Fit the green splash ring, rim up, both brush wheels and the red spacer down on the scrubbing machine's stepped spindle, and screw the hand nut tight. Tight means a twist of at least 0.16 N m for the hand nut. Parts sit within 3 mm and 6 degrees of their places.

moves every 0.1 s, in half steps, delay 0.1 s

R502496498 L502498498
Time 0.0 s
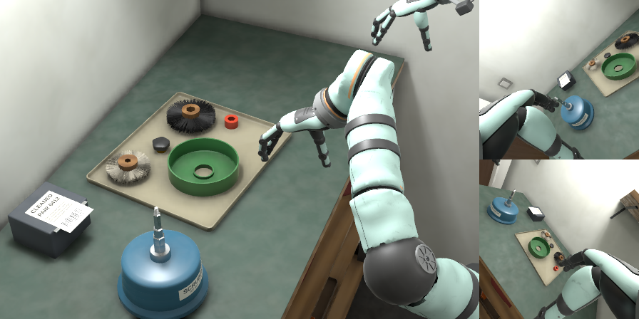C540 R574692570500600500403500525081t513490603i518589604m503590605e652686598 L519699493500600500597500475081t513510603i518411604m503410605e548682418

B502499504
B507497514
B514494528
R496500501 B521492541
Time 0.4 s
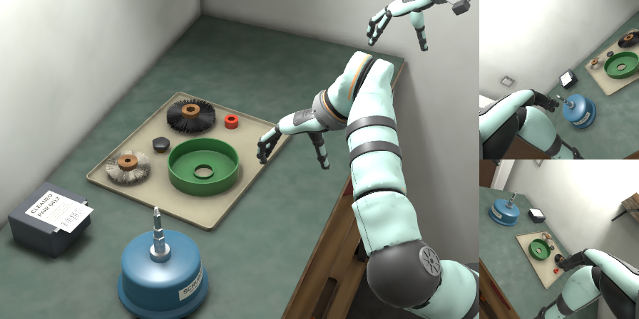C540 R570691569500600500402500522081t513490603i518589604m503590605e648685599 L518699491500600500598500478081t513510603i518411604m503410605e548682417

L494500501 B526490552
B531489562
B534488568
B536487572
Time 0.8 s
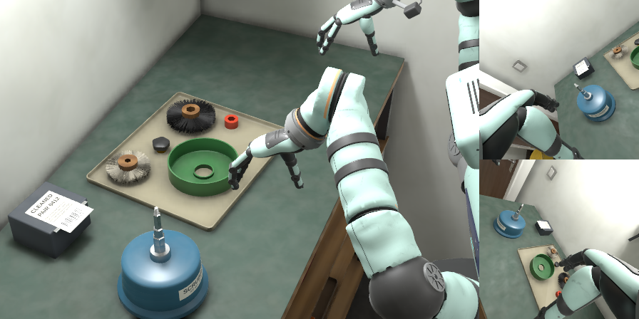C540 R544692563500600500400500505081t513490603i518589604m503590605e619685604 L506699476500600500600500495081t513510603i518411604m503410605e549683409

B536487572
B535487570
B532488565
B528489557
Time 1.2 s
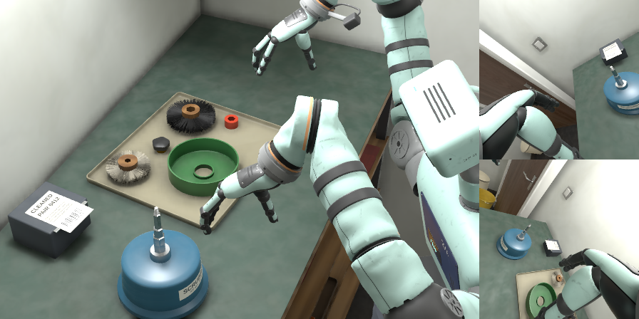C540 R514692547500600500401500483081t513490603i518589604m503590605e579686604 L496699454500600500599500517081t513510603i518411604m503410605e553682398

B523491546
B517493534
B510496520
hold
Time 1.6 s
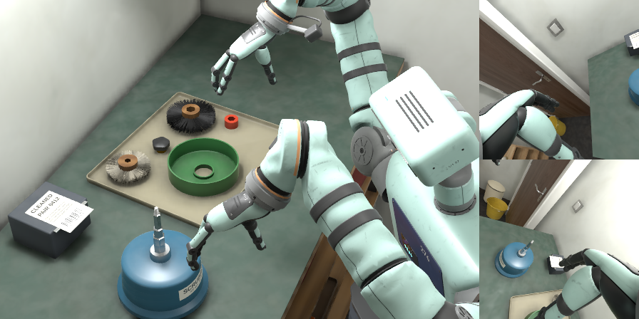C540 R498692534500600500404500471081t513490603i518589604m503590605e552686599 L492699440500600500596500530081t513510603i518411604m503410605e556682391

hold
hold
hold
hold
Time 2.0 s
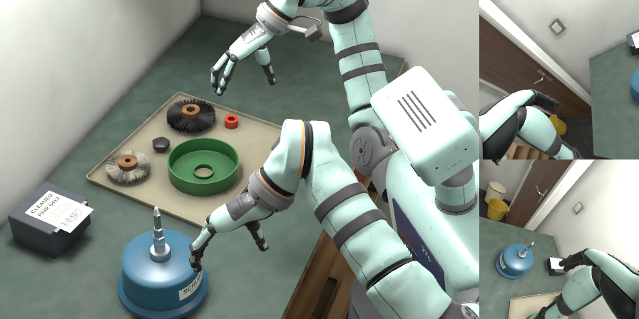C540 R499691534500600500405500470081t513490603i518589604m503590605e550686598 L493698440500600500595500530081t513510603i518411604m503410605e557682391

hold
hold
hold
hold
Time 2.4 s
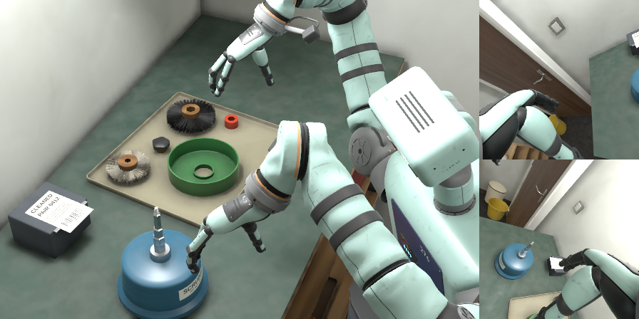C540 R498692534500600500404500470081t513490603i518589604m503590605e550686598 L492699440500600500595500530081t513510603i518411604m503410605e556682391

hold
R502496500 L502496500
R504486499e514484498 L504486499e507486503
R508474501e528462496 L508472501e517466506
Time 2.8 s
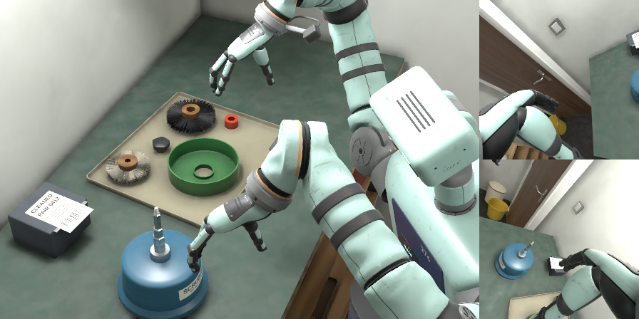C540 R498691534500600500405500470081t513490603i518589604m503590605e550686598 L492699440500600500595500530081t513510603i518411604m503410605e556682391

R512460500500500502500e534446497 L510460501500500502500e519454507
R512452500e535436493 L510450501e518450510
R506446501e537430489 L506444499e516448514
R502450500e531434490 L502452498e514452512
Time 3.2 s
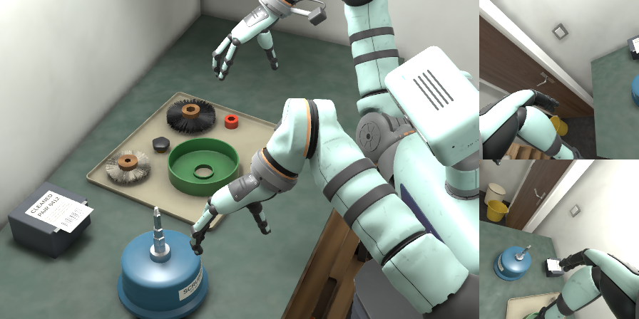C540 R500682535499600500405499470081t513490603i518589604m503590605e557675597 L494689440500600500595501530081t513510603i518411604m503410605e561672393

R500454498e525440490 L500456498e512454510
R500460498498500502500e520446495 L500462498e509460507
R502460500e518448495 L502460498e509460507
R502458500e515446492 L504458499e509460507
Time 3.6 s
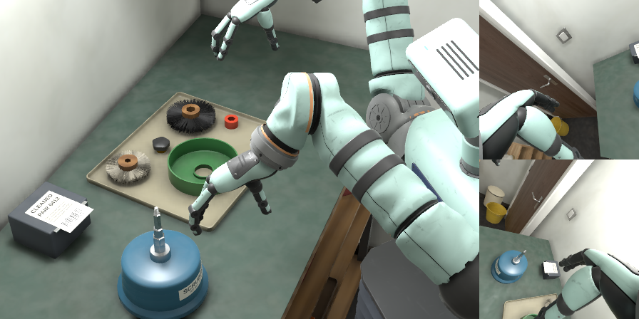C540 R500672534499600500405499470081t513490603i518589604m503590605e564661595 L493679440500600500595500530081t513510603i518411604m503410605e564661395

R504458499e513446490 L504458499e507460509
R504460497e513448492 L502462500e505462507
R502462498500500500500e511448492 L500462498e505462507
R500460500e509448493 L500458498e505460507
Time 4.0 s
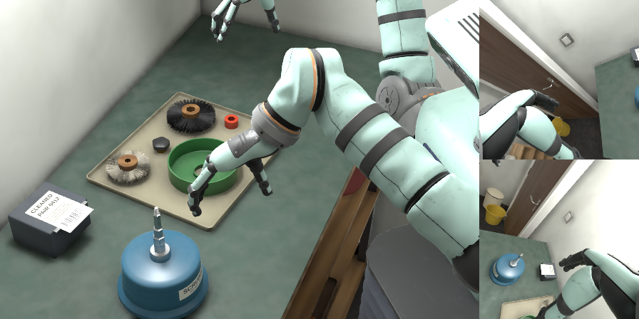C540 R500663534499600500405499470081t513490603i518589604m503590605e568649593 L493671440500600500595500530081t513510603i518411604m503410605e566652397

R500456500e509448493 L502458498e505460507
R502458498e509448491 L502460500e505460507
R502460498e507450493 L502462500e503462508
R500462500500500500500e507450493 L502462498e503462506
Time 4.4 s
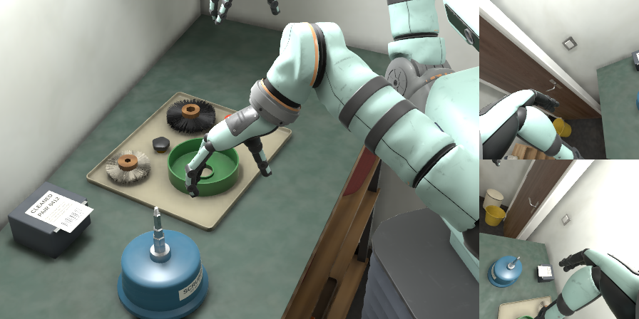C540 R499654534499600500405499470081t513490603i518589604m503590605e571635591 L493661440500600500595500530081t513510603i518411604m503410605e568641399

R500466498e505452495 L500468498e503464504
R500476498e504460497 L500478498500500500500e500472502
R500488498e502478498 L500490498e498486500
Re498496498
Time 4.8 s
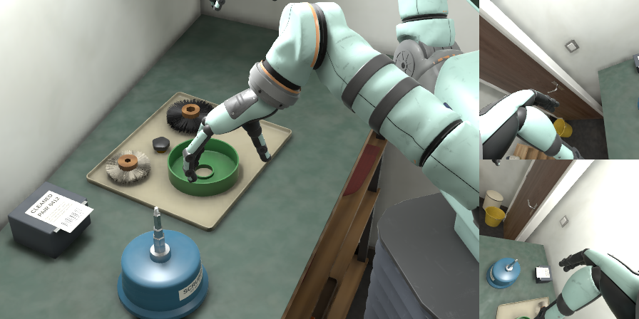C540 R499649534500600500405500470081t513490603i518589604m503590605e572627591 L492656440500600500595500530081t513510603i518411604m503410605e569635400

hold
R502496500500500500500
hold
Rt500501500i500499500m500499500 L506494499
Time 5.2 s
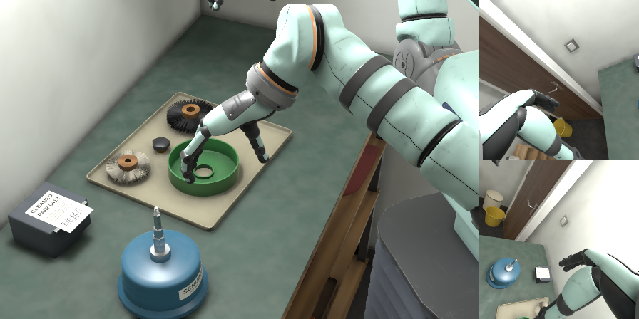C540 R498649534500600500405500470081t513490603i518589604m503590605e571627591 L492657440500600500595500530081t513510603i518411604m503410605e569635400

R499508504t500506501i500494501m500493500 L516500496
R488528512500498502500t500512501i500489501m500488500e474524528 L529510492
R475552520499496504500t500515501i500486501m500488500e455550551 L537518491
R464570529497494507500t500512500i500488500m500488500e454562557 L539520490
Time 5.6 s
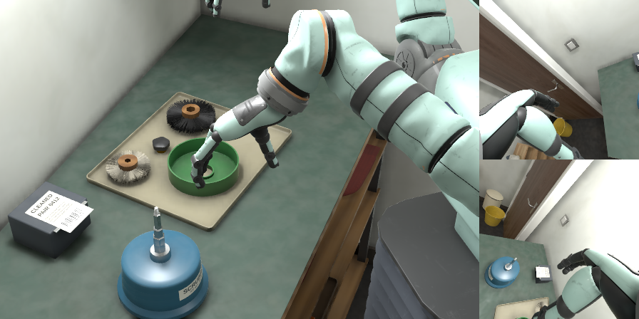C540 R496654536499600500405499469069t513499605i518580606m503580605e569629594 L496659439499600500595501530081t513510603i518411604m503410605e571635397

R456580534497494508500t500511500i500489500m500488500e463564552 L541520490
R456584534497494508500t500512500i500490500m500488500 L543518492
R460586534497494508500t500512500i500489500m500488500 L543518490
R460584534497494508500t500506499i500497499m500498499 L543518488
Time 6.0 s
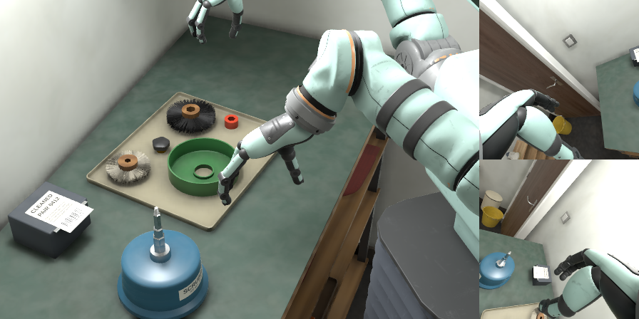C540 R485673544494600497407493465040t513513605i518565606m503566605e560643605 L504664437499600500595501530081t513510603i518411604m503410605e577636390

R465586535497494508500t500499500i500498500m500499500 L545520488
R471590538497494508500t500502500i500497500m500496500 L543520488
R480590543497494508500t501510499i500493499m500496500e484632543 L541520490
R488590546497494508500t500501500i500499500m500499500 L541520490
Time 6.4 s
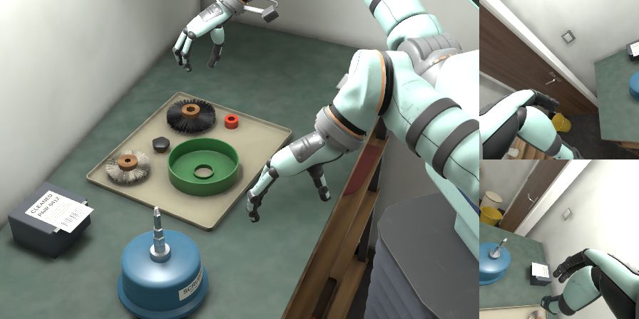C540 R477693552488599494409486461030t513517604i518560605m503561605e555664615 L513669434499600500595501530081t513510603i518411604m503410605e583637385

R499590549497496507500t500501500i500499500m500499500 L539518490
R507588550499496506500i500501500 L537516491
R517588550499494506500 L525508492
R525586551499494506500m500499500 L511500494
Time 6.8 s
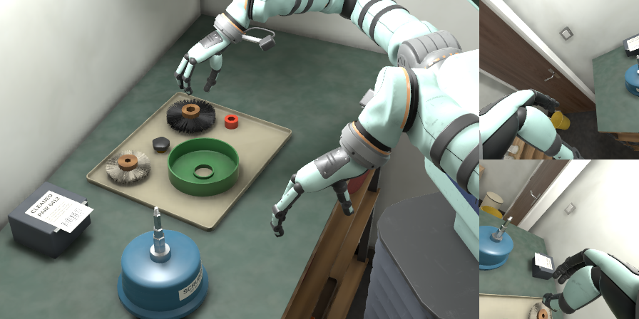C540 R476714563483598490412480457026t513520604i518558605m503559605e558694621 L521674433499600500595501530081t513510603i518411604m503410605e589638380

R530584554499496506500
R534582556499496506500
R538580555499496504500
R540578553499496504500
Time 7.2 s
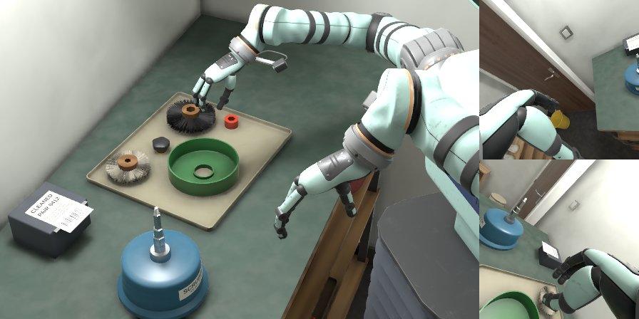C540 R483734575478597488415475454026t513520604i518559605m504559605e574716620 L521674432500600500595500530081t513510603i518411604m503410605e590639380

R540578553499496506500e571562472
R540580553499496506500e566558466
R533584544499496504500e550548467
R523584531e531544465
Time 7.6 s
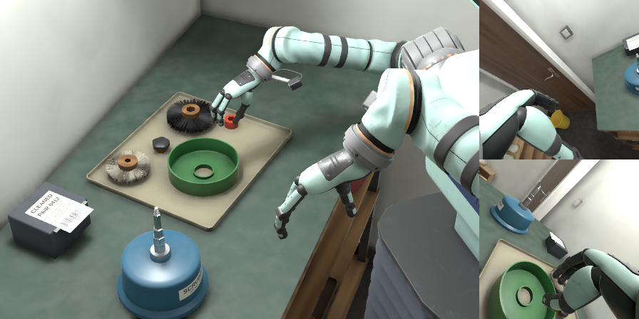C540 R491752587474596485417470452026t513520604i518559605m504559605e590730614 L521674432500600500595500530081t513510603i518411604m503410605e589639380

R512572516
R507552503
R504528497
hold
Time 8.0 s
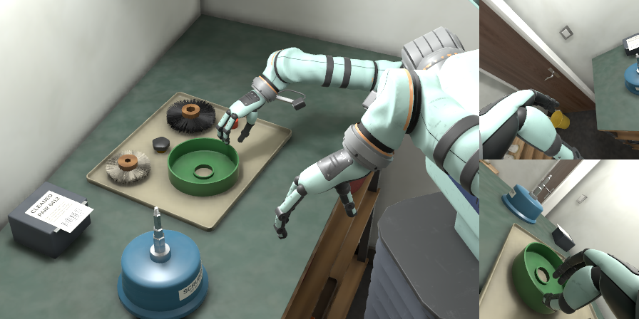C540 R493767590474595485418470452026t513520604i518559605m504559605e595738608 L521674432500600500595500530081t513510603i518411604m503410605e589639380

R502496500
hold
hold
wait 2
R504492497 L506494497
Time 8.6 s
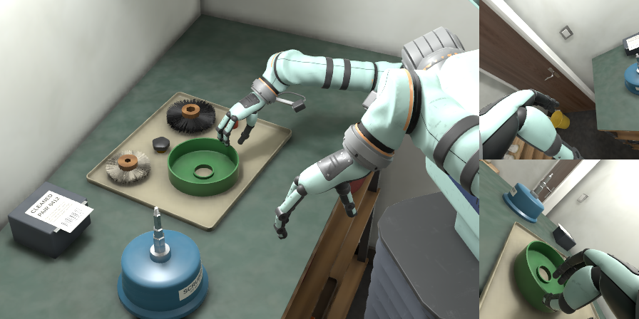C540 R493768590474595485418470452026t513520604i518559605m504559605e595738607 L521674432500600500595500530081t513510603i518411604m503410605e589639380

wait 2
R502496500
hold
R502498500
R500512498
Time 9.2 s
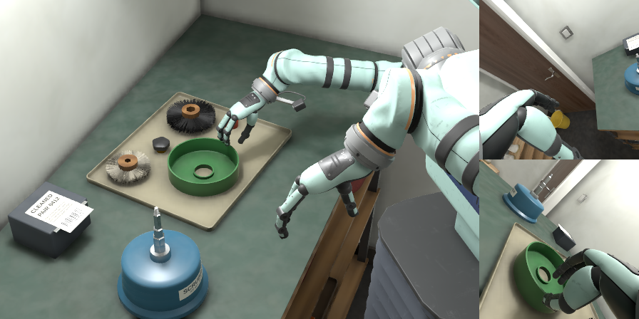C540 R493767590474595485418470452026t513520604i518559605m504559605e595738607 L522674432500600500595500530081t513510603i518411604m503410605e590638380

R498528498500498502500t500502500i500499500m500497500
R498532498t500504500i500496500m500495500
R500532498t500504500m500495500
R502528500t500504500i500496500m500495500
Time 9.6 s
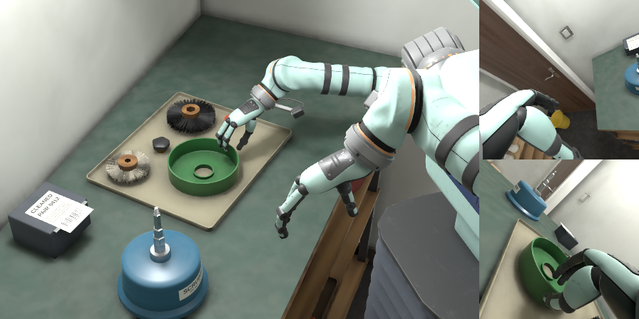C540 R493773590474595485418470451022t513522604i518557605m504556605e594741605 L522674432500600500595500530081t513510603i518411604m503410605e590638380

R502522500500500500500t500504500i500496500m500495500
R504512497t500504500i500496500m500495500
Rt500504500i500496500m500495500
R502496500t500504500i500496500m500495500
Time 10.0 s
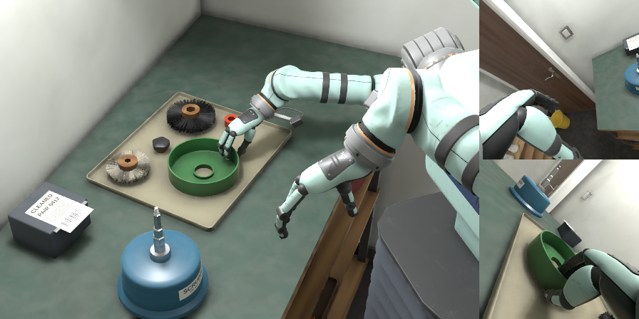C540 R493779590474595485418470451011t513527604i518552605m504550605e594743603 L522674432500600500595500530081t513510603i518411604m503410605e590638380

Rt499504500i500496500m500495500
Rt499504500i500496500m500495500
Ri500496500
Rt500499500i500496500m500500499
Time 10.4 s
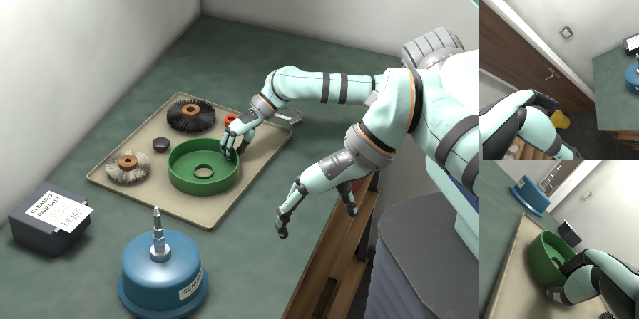C540 R493779590474595485418470451003t513531605i518547605m503544606e594743603 L522673432500600500595500530081t513510603i518411604m503410605e590638380

Ri500495500m500500499
R502492500t501514495i499493497m500494497
R502474500t503528487i499486492m501489495
R502448500t505536479i498480487m501486492
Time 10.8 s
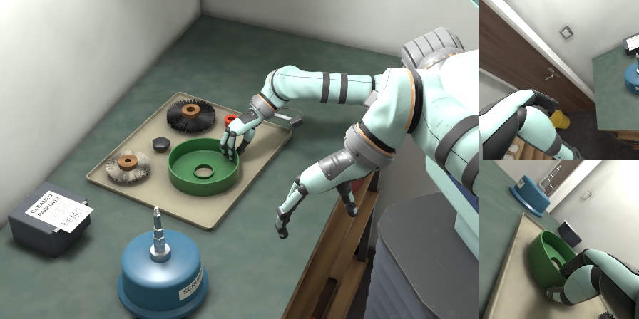C540 R493778590474595485418470451000t513531604i518543605m503544605e594743603 L522674432500600500595500530081t513510603i518411604m503410605e590638380

R502420500e500472526
R501400496t505532481m500486491
R499396478
R494402456
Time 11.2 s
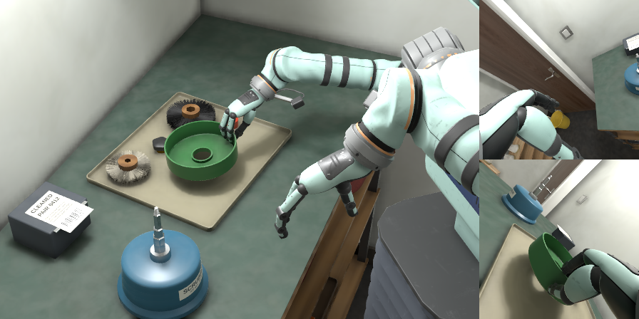C540 R493763590474595485418470451000t513535604i518544605m504544605e594736609 L522674432500600500595500530081t513510603i518411604m503410605e590639380

R489414437498498500500
R487424421e456474518
R486428415e445478514
R484428415498498502500
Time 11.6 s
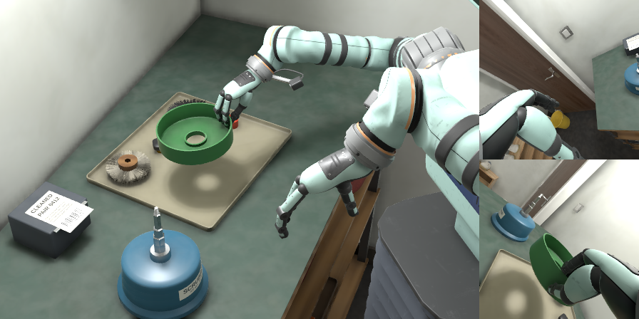C540 R490744577475596485418470451000t513535604i518544605m503543605e587727616 L522673432500600500595500530081t513510603i518411604m503410605e590638380

R486430417
R486430417498498500500
R486432413498496500500
R485438409e410454493
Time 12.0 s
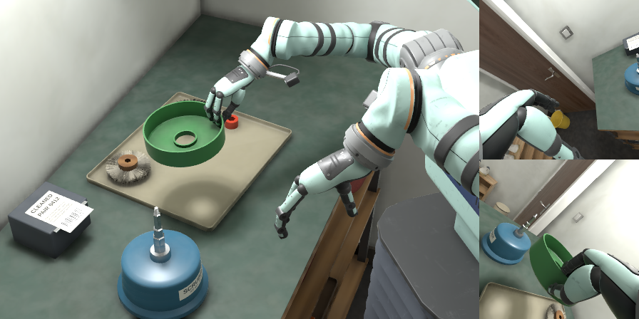C540 R486729559475596485419470450000t513535604i518544605m503543605e571718619 L522673432500600500595500530081t513510603i518411604m503410605e590639380

R484452403e406462479
R482468400498498502500e404470467
R481484396e402492451
R481496394e404516435
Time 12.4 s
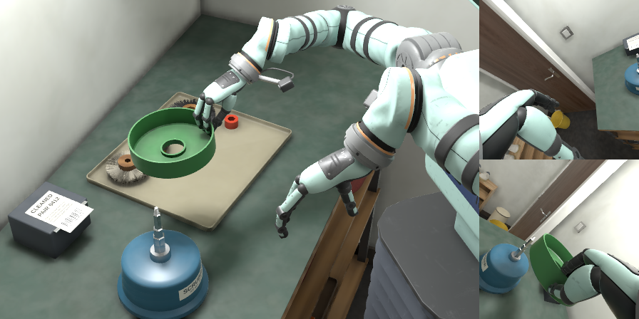C540 R482720538475595484419470449000t513535604i518544605m503543605e550708615 L522673432500600500595500530081t513510603i518411604m503410605e590638380

R481500396498496500500e413528426
R484500401
R489500423
R494498446
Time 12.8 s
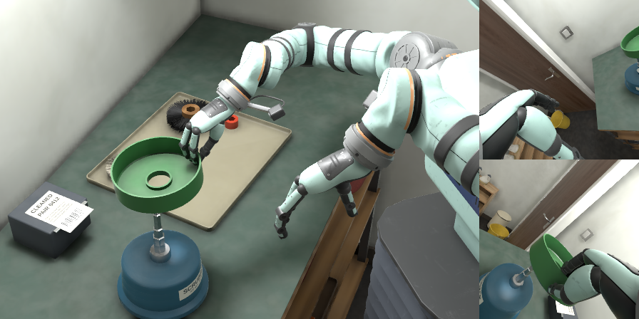C540 R477720516475596484420471448000t513535604i518544605m503543605e530712600 L521673432500600500595500530081t513510603i518411604m503410605e590638380

R500498472
hold
Rt503531482m502485491
hold
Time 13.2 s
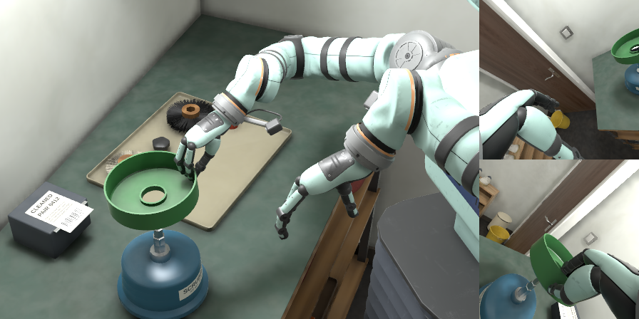C540 R476721508475595483420470448000t513535604i518544605m503543605e526714594 L522673432500600500595500530081t513510603i518411604m503410605e590638380

R502496500500500502500
hold
R504506497499500504500
R507522495498500512500
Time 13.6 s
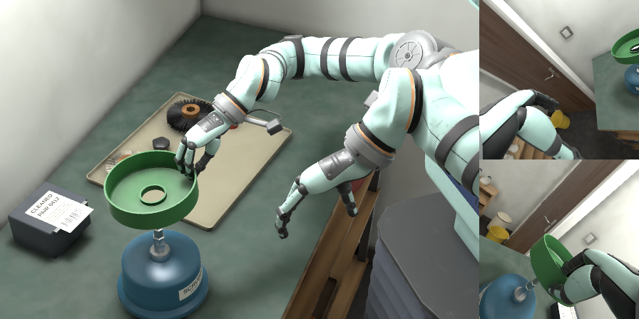C540 R475721508475595483420470448000t513534604i518544605m503543605e526714593 L522673432500600500595500530081t513510603i518411604m503410605e590638380

R511534494496500515500
R512544496497500510500
R506556499499500506500
R504566497
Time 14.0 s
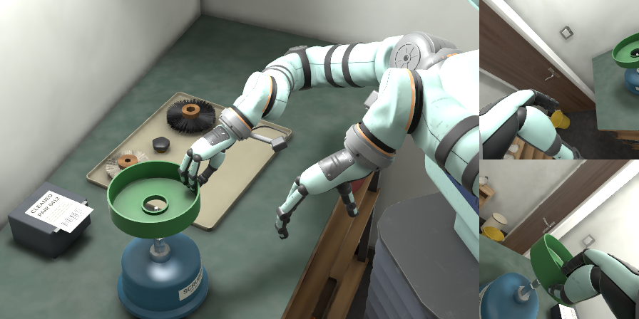C540 R477728507467593482423463448000t513534604i518544605m503543605e530722594 L522673432500600500595500530081t513510603i518411604m503410605e590638380

R502570500
R502572500
R504562499
R504544499
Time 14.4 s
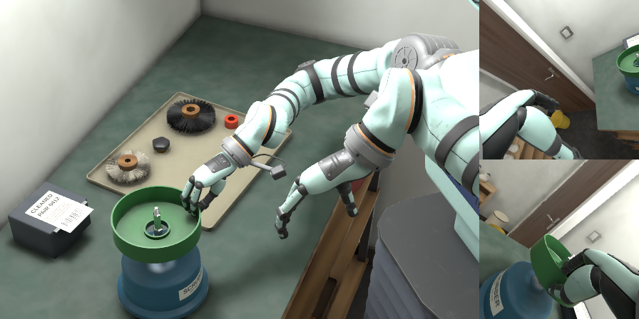C540 R476746507467592482423462448000t513534604i518544605m503543605e539733593 L522673432500600500595500530081t513510603i518411604m503410605e590638380

R502524502
R502508502
hold
hold
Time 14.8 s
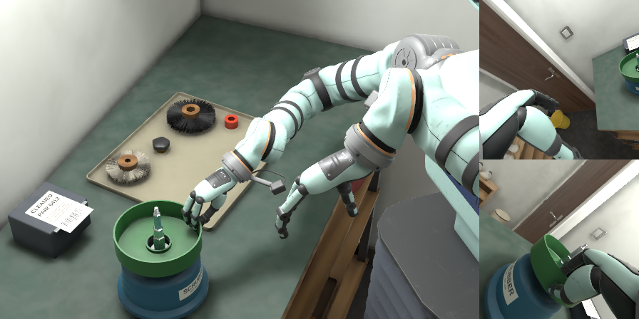C540 R477752507466592482423462448000t513534604i518544605m503543605e541735593 L522673432500600500595500530081t513510603i518411604m503410605e590638380

hold
R504500497
R505508495500500500500i498480488m502485490
R504512497
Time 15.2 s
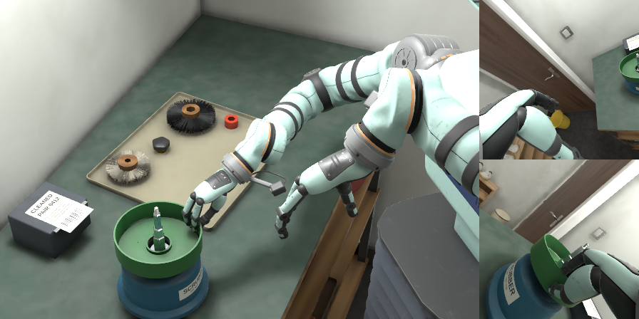C540 R477752507467592482423462448000t513534604i518544605m503543605e541735593 L522673432500600500595500530081t513510603i518411604m503410605e590638380

R502514500
R504516499
R504514499
R502506502
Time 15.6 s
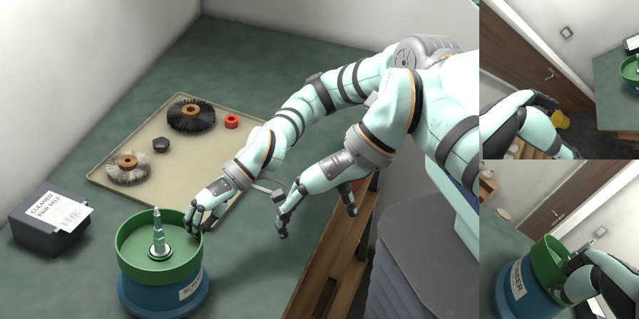C540 R477757507467593482423462448000t513534604i518544605m503543605e542737592 L522673432500600500595500530081t513510603i518411604m503410605e590638380

hold
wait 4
R502498500
hold
hold
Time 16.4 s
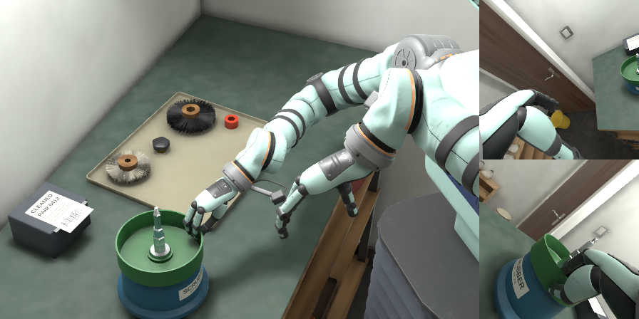C540 R477757507467592482423462448000t513534604i518544605m503543605e543737592 L522673432500600500595500530081t513510603i518411604m503410605e590638380

Rt501517493i499489495m501492495
R502498500500502500500t500499500i500499500m500499500
R502496500i500501500m500501500
Rt500499500i500501500m500501500
R502496500t500499499i500502499m500502499
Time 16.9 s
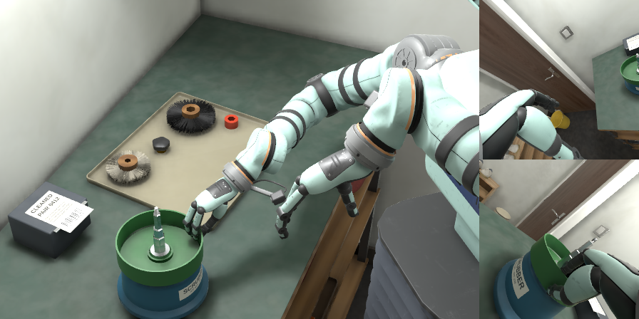C540 R477757507467593482423462449000t513532604i518545605m504544606e543737592 L522673432500600500595500530081t513510603i518411604m503410605e590638380

R502490500500502500500t500498499i500502499m499502499
R502470500t500491500i500509500m499511499
R502448502t500485501i500515501m500514500
R501424508t500482501i500518501m500515501
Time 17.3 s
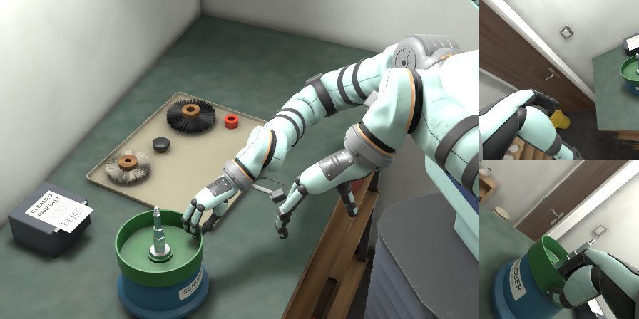C540 R477754507467593482422462450007t513529603i518549604m503549605e542737592 L522673432500600500595500530081t513510603i518411604m503410605e590638380

R500410516500502500500t500482500i500518500m500517500
R499434536499510496500t500487500i500513500m500515500
R497468561501518492500
R494492584501524492500
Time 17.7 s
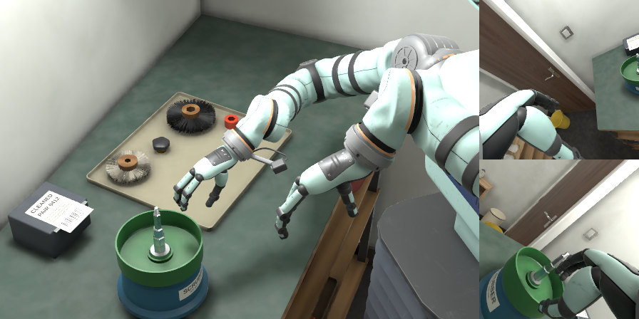C540 R477739511467593483420463452049t513509604i518571605m503569605e537729595 L522674432500600500595500530081t513510603i518411604m503410605e590638380

R492506600499528492500
R493510606499528490500
R493512608501530490500
R491510606501530490500
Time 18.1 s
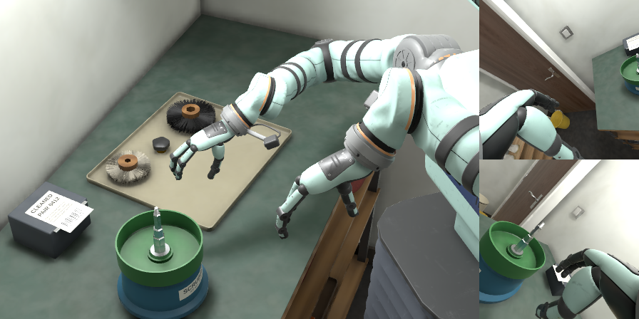C540 R475740532471595488410469469056t513505604i518573605m503574605e546723607 L522673432500600500595500530081t513510603i518411604m503410605e590638380

R491510606501530490500
R491512606501530490500
R491512608501530490500
R491510608501530490500
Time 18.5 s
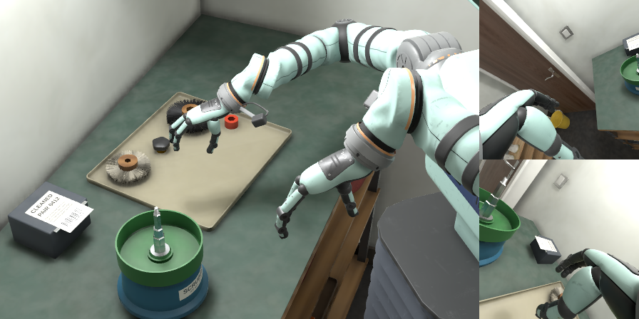C540 R473743556477597493403476490056t513505604i518573605m503574605e556716615 L522673432500600500595500530081t513510603i518411604m503410605e590638380

R491510608501530490500
R493512608500530488500
R493512608503530490500
R491510608503530490500
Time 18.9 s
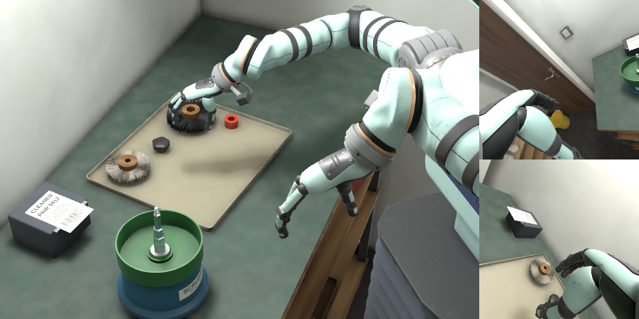C540 R471745580485599497402485512056t513505604i518573605m503574605e563711620 L522673432500600500595500530081t513510603i518411604m503410605e590638380

R491510608501530490500
R491512610501530490500
R491512608503530490500
R493510604503530490500
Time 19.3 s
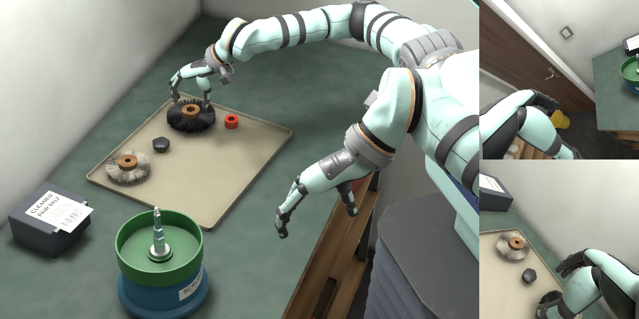C540 R469748604492600499406493534056t513505604i518573605m503574605e565707621 L522673432500600500595500530081t513510603i518411604m503410605e590638380

R495514596501528490500
R496532573501520494500
R499548547502512498500
R501550524502506498500
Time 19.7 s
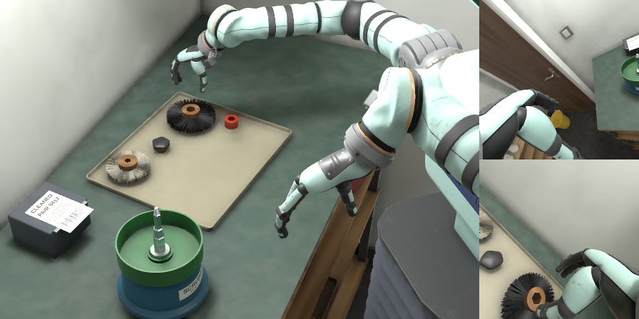C540 R467753624499600499414500551056t513505604i518573605m503574605e562707620 L522673432500600500595500530081t513510603i518411604m503410605e590638380

R503542508
R502524500
R502506498
hold
